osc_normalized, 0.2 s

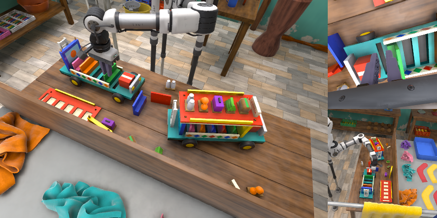R 708 -166 161, 4 -1 -100, -14 -99 0, 15. Base. Camera 1186 201 721, -56 -12 -82, -30 95 6

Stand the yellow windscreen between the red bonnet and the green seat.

[0.273, 0.123, 0.021, 0.004, -0.063, -0.046, 0.01, 0.000, 0.000, 0.000]
